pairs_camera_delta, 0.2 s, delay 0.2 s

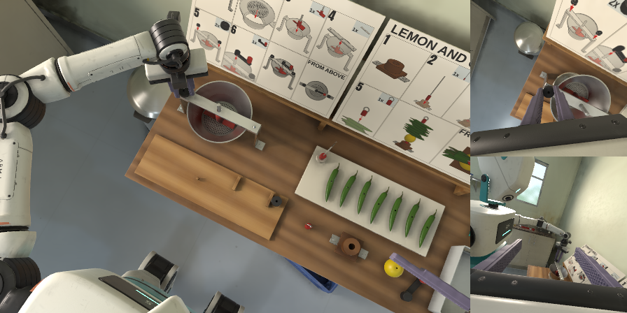R 201 210 620, -81 -56 20, 57 -82 3, 128. L -127 -163 1052, -1 22 98, 99 -16 4, 25. Base. Camera 1915, 0 -22 -97

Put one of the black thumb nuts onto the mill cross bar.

R: position x=+0 y=+0 z=+0 | L: position x=+0 y=+0 z=+2 rotation rx=-0.2 ry=+11.2 rz=+49.2 grip=-25 | base forward=+0 left=+0 turn_left=+0.0
